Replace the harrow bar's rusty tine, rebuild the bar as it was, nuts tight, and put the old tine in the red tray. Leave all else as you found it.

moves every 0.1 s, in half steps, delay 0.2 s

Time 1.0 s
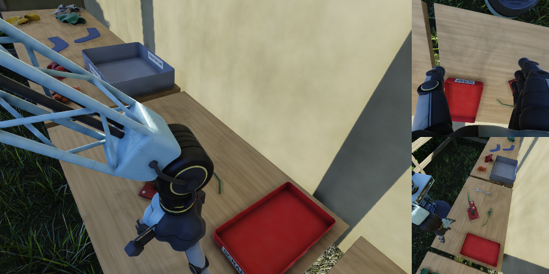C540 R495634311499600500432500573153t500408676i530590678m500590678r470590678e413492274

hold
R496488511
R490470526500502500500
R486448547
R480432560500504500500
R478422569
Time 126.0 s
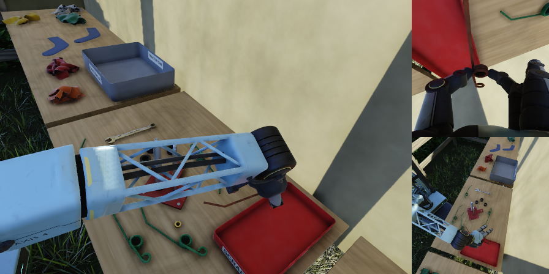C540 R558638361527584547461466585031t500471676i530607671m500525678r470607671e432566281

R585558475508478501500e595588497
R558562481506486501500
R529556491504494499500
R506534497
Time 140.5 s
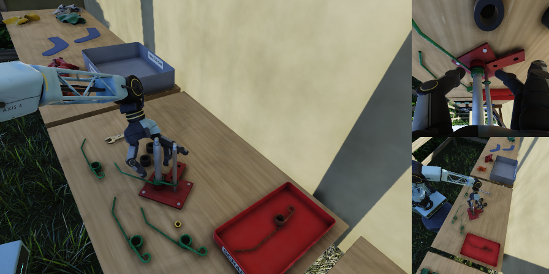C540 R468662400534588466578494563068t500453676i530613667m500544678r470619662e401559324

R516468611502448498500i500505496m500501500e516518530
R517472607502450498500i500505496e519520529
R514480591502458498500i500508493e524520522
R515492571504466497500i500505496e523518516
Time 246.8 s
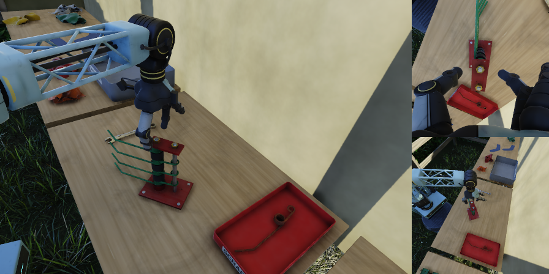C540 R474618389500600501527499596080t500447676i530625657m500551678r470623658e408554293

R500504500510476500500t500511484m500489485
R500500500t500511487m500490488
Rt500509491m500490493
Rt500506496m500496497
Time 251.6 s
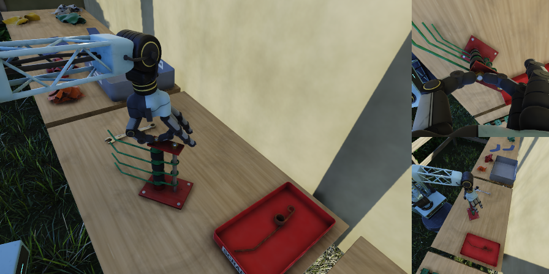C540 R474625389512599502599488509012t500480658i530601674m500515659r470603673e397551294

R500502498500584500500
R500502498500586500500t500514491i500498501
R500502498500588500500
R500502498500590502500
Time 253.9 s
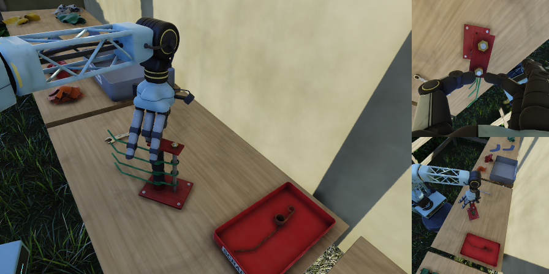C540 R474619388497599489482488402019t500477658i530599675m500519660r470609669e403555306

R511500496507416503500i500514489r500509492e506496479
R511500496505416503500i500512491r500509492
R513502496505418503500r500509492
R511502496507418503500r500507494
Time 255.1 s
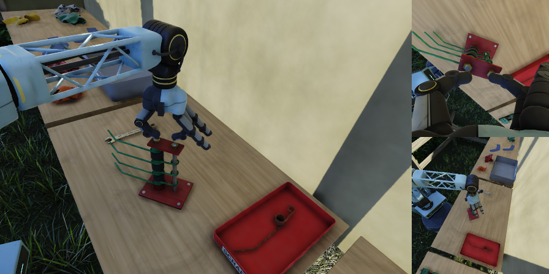C540 R482619386499600499600501502033t500471658i530623659m500527661r470621661e409555297

R512500498495410505500i500503497
R514500498495410505500
R514502498495408505500e542520498
R513500496495408505500e540520495
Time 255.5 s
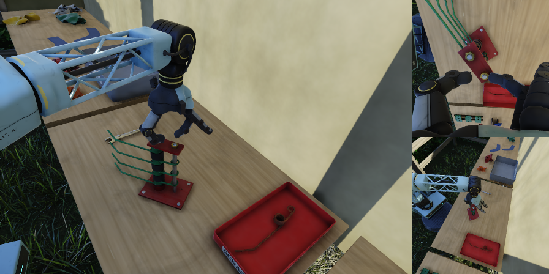C540 R484619385497600495578506563032t500471658i530623659m500527661r470621660e416558297

R512502498495410505500e536518498
R510504498495420505500e528516499
R508510499496438503500e522512496
R506520497498462502500e513508496
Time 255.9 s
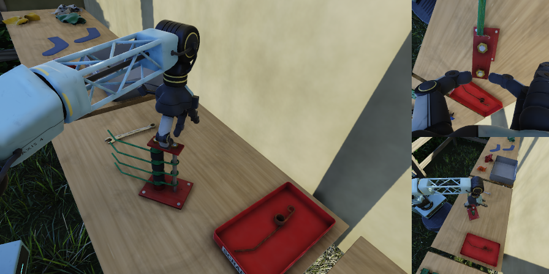C540 R487619385498599490524511597032t500471658i530622659m500527661r470621660e424562296

R504532499498484500500e507504495
R502530500
R498516500500500500500
hold
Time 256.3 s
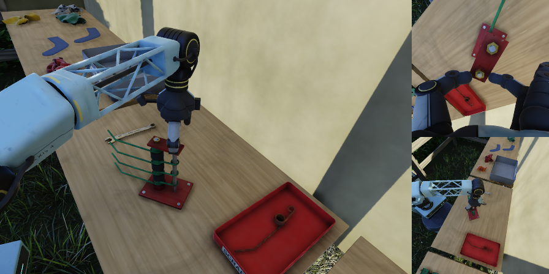C540 R488624384500599488500512599032t500471658i530622659m500527661r470621660e427564295

hold
R500502500
Rt500503500i500502498m500498501r500504497
Rt500505501m500496501
Rm500496501
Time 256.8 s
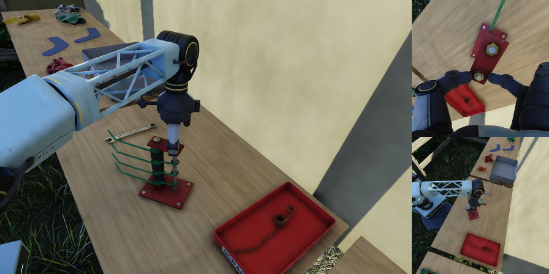C540 R488625384500599488499512599031t500471658i530622659m500526659r470621660e427564295

Rt500504500i500503497m500496501
Rt500503500m500496501
Rt500503499m500495500
Rt500498499m500495500
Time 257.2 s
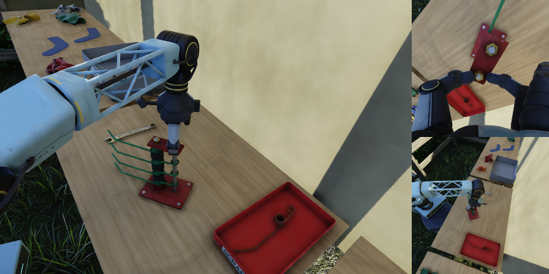C540 R488625385500599488499512599024t500475658i530621660m500522660r470624657e427564295

Rm500496500
Rt500498500m500496501
Rm500496501
Rt500501500m500501501
Rt500504499i500503498m500496498r500498502
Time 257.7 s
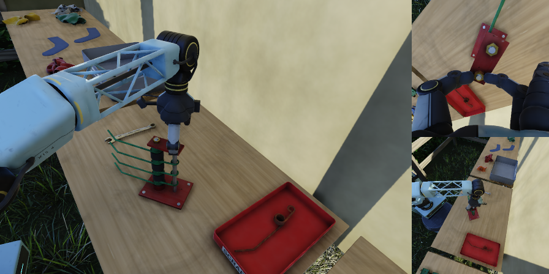C540 R488625385500599488500512599018t500475658i530621660m500515660r470625657e427564295

Rt500509496i500499500m500489494r500494505
Rt500514493i500495504m500481489r500493506
Rt500513493i500492506m500480488r500493506
Rt500514494i500492506m500478487r500492506
R502502500500518500500i500492506r500492506
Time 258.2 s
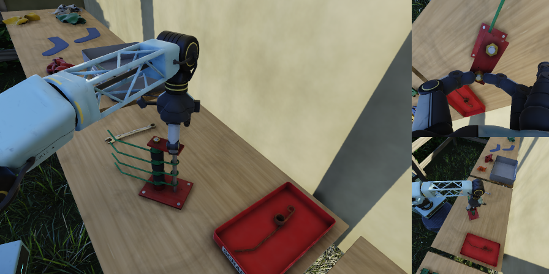C540 R488625385500599488500512599013t500478657i530620661m500514659r470620661e428564295

R502502500500554500500i500492505m500477486r500492506
R504502499500584500500i500492505r500492505
R504502497500598500500i500492505
R504502497500600500500i500492505m500477485r500497502
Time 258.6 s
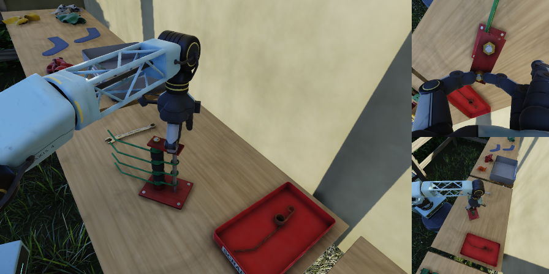C540 R488625384498599488516512598012t500479657i530610668m500515660r470612668e427564296

R504502497500600500500i500492504r500495502e490494502
R504502497500600500500
R503502495500598500500
R501502496500598500500i500496502r500495503
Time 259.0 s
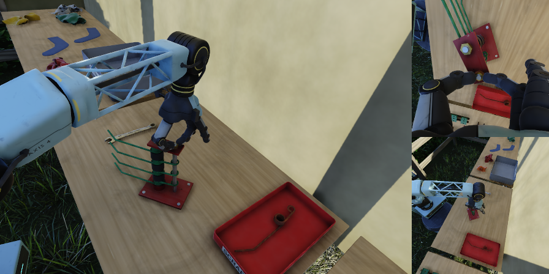C540 R488625384491599492575512565012t500479657i530601674m500515660r470606671e424563298

R501502496500598500500r500493503
R501502496500600500500
R501502496500598500500
R499502496500596500500e466484492
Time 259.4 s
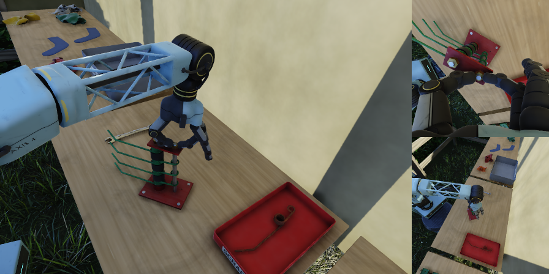C540 R489625384488599500599512501012t500479657i530596676m500515660r470598675e419560298

R499502496500594500500
R499502496500594500500
R498502498500592500500
R498502498500590500500
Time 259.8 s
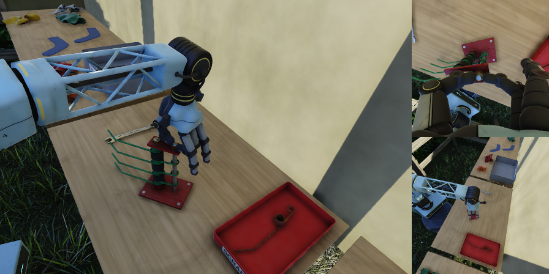C540 R488625383491599508577512437012t500479657i530595677m500514660r470594676e412557297

R498502498500578500500
R500502498500546500500
R500502500500516500500
hold
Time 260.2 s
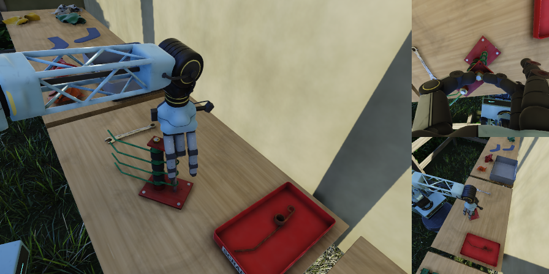C540 R488625383497599512525512404012t500479657i530594677m500514660r470594676e404554297

Rm500477484
Rt500508496m500484490
R502500500t500502499m500496498
Rt500499500m500501500
hold
R500494500t500498500m500501500
R500480500500502500500m500501500
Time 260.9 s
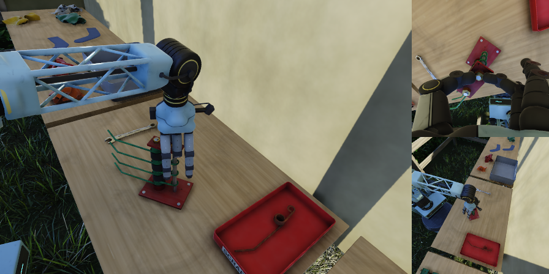C540 R488625383498599512518512402012t500479657i530594677m500514660r470594676e403553297

R500468500498506500500t500496500m500504500
R498468502492516499500t500493500i500513493m500509500r500513494
R499476504486526499500t500493501i500517491m500510500r500517491
R497484507484530499500t500495501i500521487r500520488
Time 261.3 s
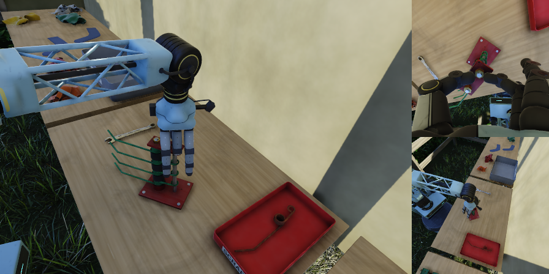C540 R488621383498599512516512402016t500477657i530594677m500516660r470594676e403553297

R499488504486526501500t500498501i500516489r500516489
R500496502492514499500i500513490r500514490
Ri500509493r500510492
Ri500506495
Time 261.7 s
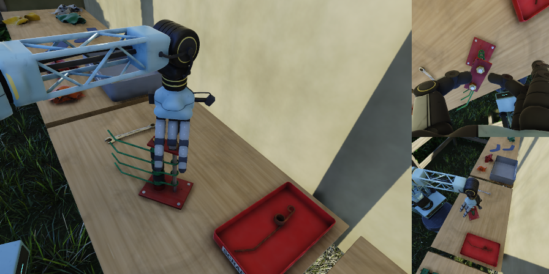C540 R488618384500600503499503400031t500471658i530613667m500525660r470612667e405555302

R500500500500500500500
R500500500500492500500r500504496
R500500500500470502500r500503497
R500500500500446502500e514504489
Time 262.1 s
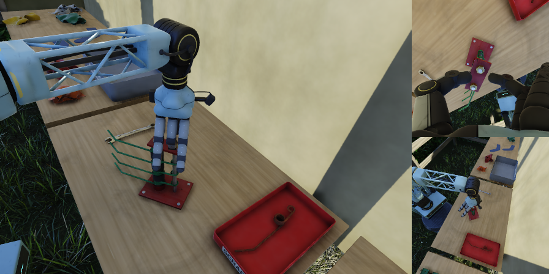C540 R488617384501600500495500400033t500471658i530624657m500526660r470621661e405555302

R500502500502428502500
R500502498502418502500r500503497
R500502500502412502500r500503497
R502502500503412504500
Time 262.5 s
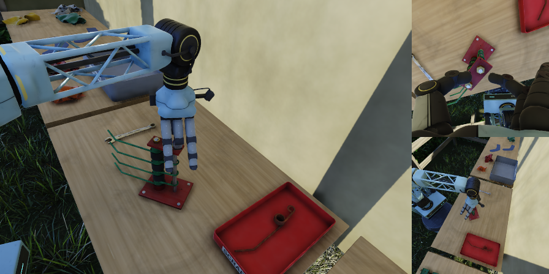C540 R488617384499600501529501404033t500471658i530624658m500526660r470620662e408555301

R500502500503412504500r500503497
R500502500502412502500r500507494
R500500500502410502500r500507494
R500500500502410502500e527510491
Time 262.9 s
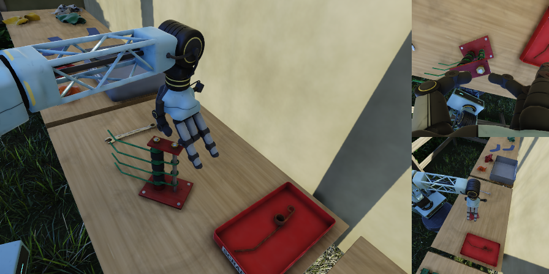C540 R488618384496600501580504440033t500471658i530624658m500526660r470618663e411556299

R500504500500410502500
R500504500498408502500
R498502502498406502500
R500502502496406503500
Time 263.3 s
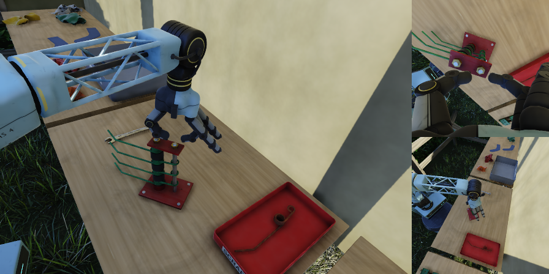C540 R488618384495600500600505501033t500471658i530624658m500526660r470624657e415558298

R500500500496406503500e528514497
R498502502496406501500
R500504500496408501500
R496502503496408501500
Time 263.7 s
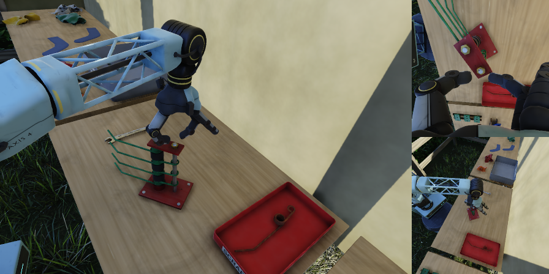C540 R488618384495600494577508564033t500471658i530624658m500526660r470625657e421561297

R498502502496408503500e521508490
R500502500496410503500
R500508498498428500500
R498514500498448500500
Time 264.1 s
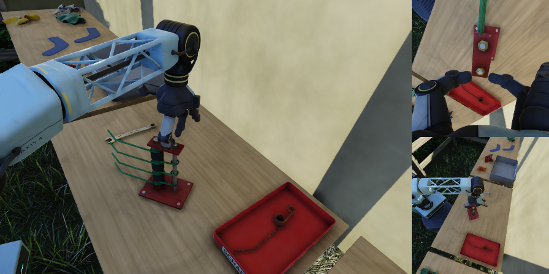C540 R488619384499599490528510595033t500471658i530624658m500526660r470625657e424562296

R500524500498472500500
R502532500
R500526498500498500500
hold
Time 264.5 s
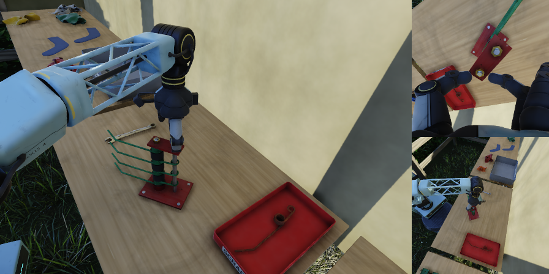C540 R488622384503599488480512597033t500471658i530624658m500526660r470625657e426563294

hold
Rt500501500
Rt500505500m500497501
Rm500496501
Rt500505500
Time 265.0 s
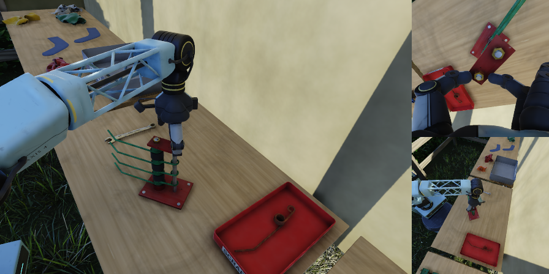C540 R488625384503599489479512597032t500471658i530624658m500526659r470625657e426563293

Rt500504500m500496501
Rm500496501
Rt500503500m500496501
Rt500498500m500496501
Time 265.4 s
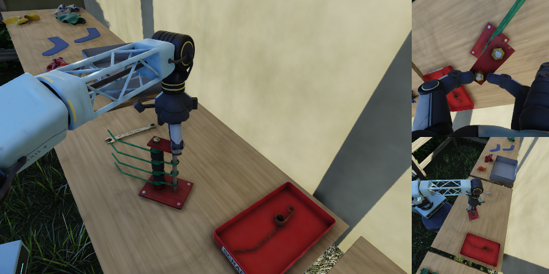C540 R488625385503599489479512597024t500475658i530624658m500522659r470625657e426563293

Rm500496501
Rm500496501
Rm500496501
Rt500502499m500499500
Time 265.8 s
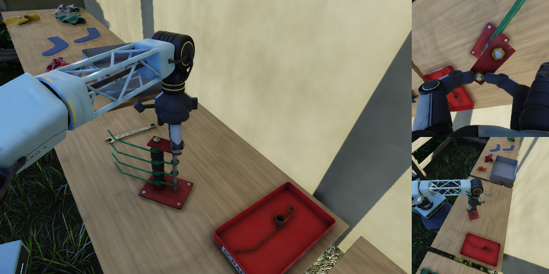C540 R488625384503599489479512597018t500476658i530624658m500517659r470625657e426563293

Rt500506497i500499501m500494496r500498502
Rt500511495i500496504m500487492r500495504
R502502498500502500500t500515492i500492507m500480487r500491507
R502500500500528500500i500491507m500480488r500492507e505504505
R502502500500566500500t500513494i500492506m500478487r500492506
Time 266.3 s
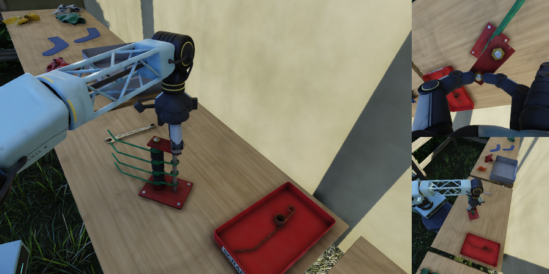C540 R488625384503599488479512597014t500478657i530623659m500514659r470623659e426563293

R504502499500590500500i500492506r500492506
R504502499500596500500i500492505m500477486r500492505
R504504497500598502500i500492505r500492505
R502504498500600502500i500496503r500492505e493498507
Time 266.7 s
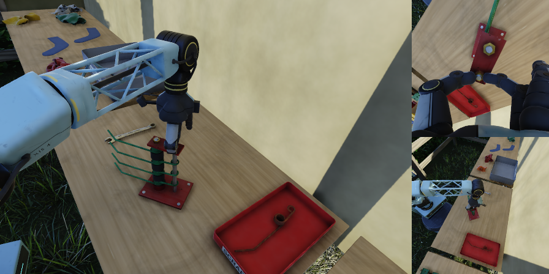C540 R488625384500599488508512599013t500479657i530614666m500515659r470614666e426563296

R502504498500600500500t500514493i500495503r500492505
R503506495500598500500
R501506496500598500500i500501499
R502506498500596500500
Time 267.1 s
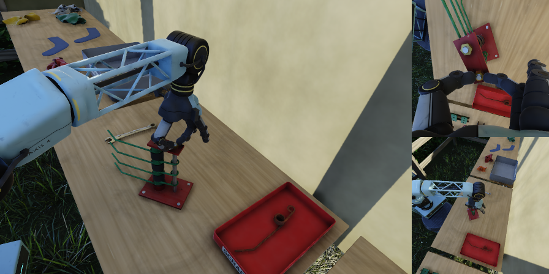C540 R488625384491599492575512565014t500479657i530607671m500515660r470603673e424563298

R500506498500570500500
R500506500500534500500
hold
hold
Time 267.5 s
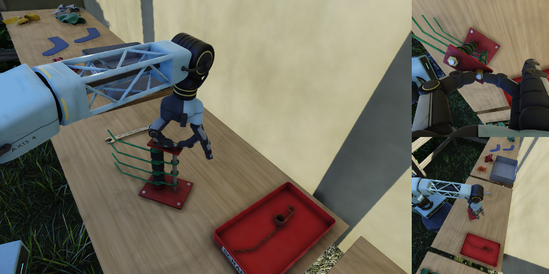C540 R489624383488599498599512509014t500478658i530602674m500515660r470600675e420560299

R498506502t500513493m500479487
R498504502t500506497i500502499m500490495
Rt500499500i500501500m500499500
R498502502m500501500
R498486502502498500500t500499500
R498470502502490500500t500498500i500499501m500502500e504502497
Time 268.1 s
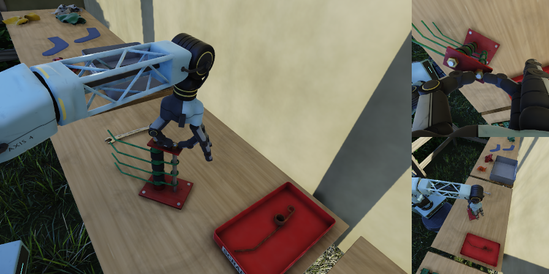C540 R489624383488599498599512505014t500478658i530603673m500515660r470600675e419560299

R496468501501472496500i500503498m500504500r500505497e503500495
R498480500503452493500t500495500i500512492m500507500r500513492
R498490500505440493500t500493500i500513491m500509500r500514491
R498494500505436493500t500495500i500511492r500514490
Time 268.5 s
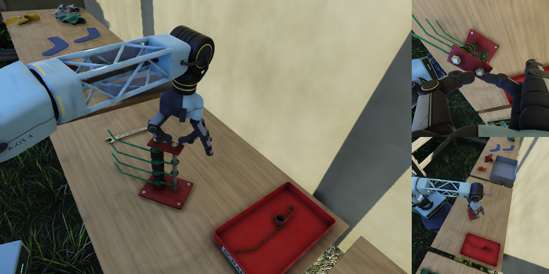C540 R489621384489599499599511511017t500477658i530604673m500516660r470600675e420560298

R498494498504434491500t500498500i500512491m500505500r500512491
R496492499504434491500i500510492r500511491
R498492498504440491500m500501500
R498496500503450493500i500505496
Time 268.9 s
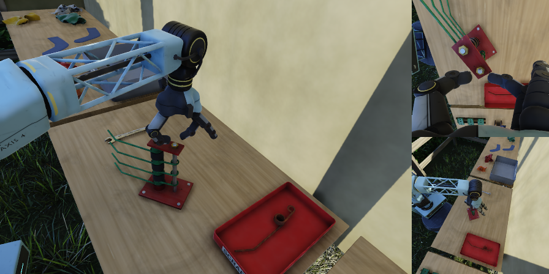C540 R488619384494600498586506551031t500471658i530614666m500525660r470615665e418559296

R498498500501470496500r500503497
hold
Rr500504496
hold
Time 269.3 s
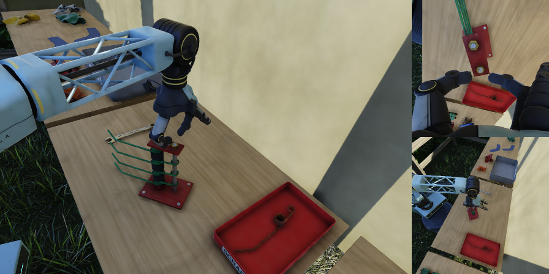C540 R488617384501600500558500582032t500471658i530624658m500527660r470622660e416558293

R500494500t500498500m500502500r500504496
R498472498t500495500m500505500r500503497
R491446494500496500500t500492501m500509501e497500496
R468428481500488500500t500489506m500511506
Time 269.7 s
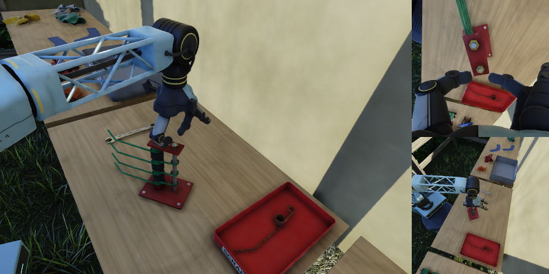C540 R488617384501600500557500582034t500471658i530625657m500527660r470622660e416558293

R443422468500480500500t500488512m500512512
R421424457500472500500m500509511r500503497
R417434456500470502500
R432452461498474502500t500498503
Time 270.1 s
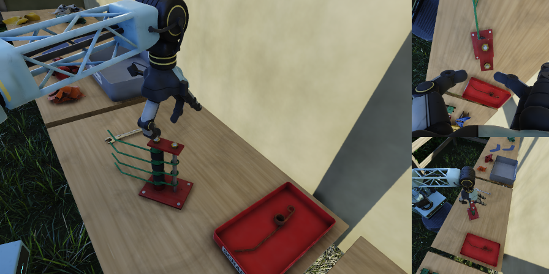C540 R480602379501600500549499587059t500459665i530625657m500541669r470621660e410555291

R451468474498482502500t500498502r500503497
R475484486498490502500t500497501
Rt500501499
Rr500503497
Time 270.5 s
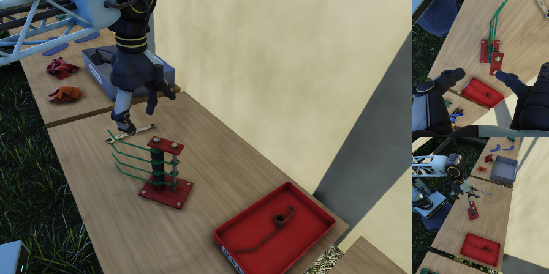C540 R467593373501600500533500594066t500454672i530625657m500543673r470619662e394549287

R500502500t500502499
Rr500503497
Rr500503497
hold
hold
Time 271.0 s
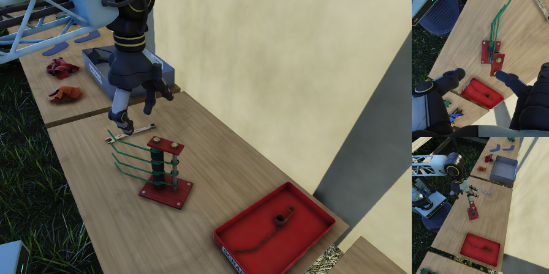C540 R466593372500600500533500594066t500455671i530625657m500543673r470617664e393549287

hold
Rr500506495
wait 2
Rr500505496
Rr500505496
Rr500505496
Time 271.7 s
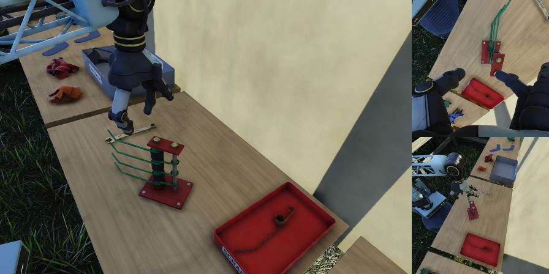C540 R466593372500600500533500594066t500455671i530625657m500543673r470618663e393549287

Rr500504496
Rr500503497
hold
hold
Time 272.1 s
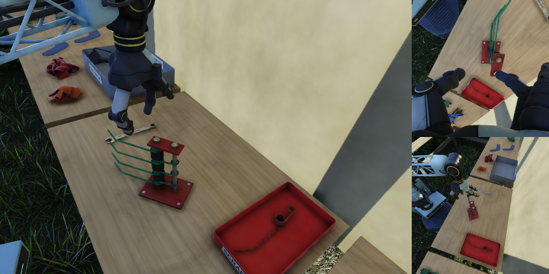C540 R466593372500600500533500594066t500455671i530625657m500543673r470622660e393549287

done
